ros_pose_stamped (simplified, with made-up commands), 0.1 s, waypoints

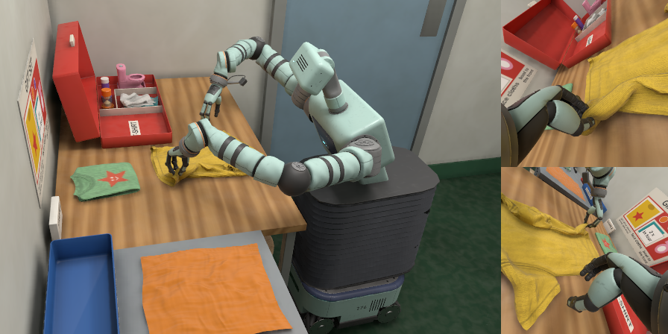R 562 -185 870, 0 0 -100, 75 66 0, 42, tips 12 12 104, 18 66 105, 3 67 105. L 724 79 826, 0 0 -100, -66 75 0, 1, tips 13 -34 103, 18 -46 104, 3 -48 104. Base. Camera 917 1317 1671, -27 -79 -55, -96 28 7
right_pose: {position: {x: 0.5616, y: -0.1847, z: 0.8703}, orientation: {x: 0.411, y: 0.912, z: -0.002, w: 0.001}}
right_gripper: {position: 0.0416}
right_thumb: {thumb_x: 0.0123, thumb_y: 0.0121, thumb_z: 0.1044}
right_index: {index_x: 0.0180, index_y: 0.0660, index_z: 0.1052}
right_middle: {middle_x: 0.0033, middle_y: 0.0666, middle_z: 0.1053}
left_pose: {position: {x: 0.7236, y: 0.0793, z: 0.8264}, orientation: {x: -0.350, y: 0.937, z: 0.002, w: 0.001}}
left_gripper: {position: 0.0005}
left_thumb: {thumb_x: 0.0134, thumb_y: -0.0339, thumb_z: 0.1026}
left_index: {index_x: 0.0179, index_y: -0.0463, index_z: 0.1041}
left_middle: {middle_x: 0.0034, middle_y: -0.0477, middle_z: 0.1038}
base: {forward: 0.0000, left: 0.0000, turn_left: 0.000}

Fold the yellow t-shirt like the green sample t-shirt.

right_pose: {position: {x: 0.5617, y: -0.1848, z: 0.8702}, orientation: {x: 0.411, y: 0.912, z: -0.002, w: 0.000}}
right_gripper: {position: 0.0417}
right_thumb: {thumb_x: 0.0125, thumb_y: 0.0126, thumb_z: 0.1044}
right_index: {index_x: 0.0179, index_y: 0.0655, index_z: 0.1053}
right_middle: {middle_x: 0.0034, middle_y: 0.0662, middle_z: 0.1053}
left_pose: {position: {x: 0.7369, y: 0.0652, z: 0.8315}, orientation: {x: -0.284, y: 0.959, z: 0.002, w: -0.001}}
left_gripper: {position: 0.0000}
left_thumb: {thumb_x: 0.0144, thumb_y: -0.0419, thumb_z: 0.0995}
left_index: {index_x: 0.0174, index_y: -0.0404, index_z: 0.1019}
left_middle: {middle_x: 0.0035, middle_y: -0.0462, middle_z: 0.1031}
base: {forward: -0.0001, left: 0.0007, turn_left: 0.000}
